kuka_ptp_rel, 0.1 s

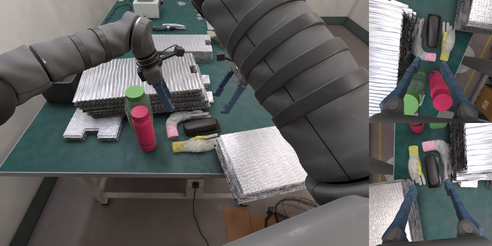R joints 116 -14 134 95 50 87 3, 543 -316 161, 4 37 -93, 99 -10 1, 80. L joints 91 2 -93 64 -105 90 -65, 581 -122 185, -4 -26 -97, -99 16 0, 56. Camera 93 -24 643, 62 -20 -76, -31 -95 0

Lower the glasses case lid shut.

; hold
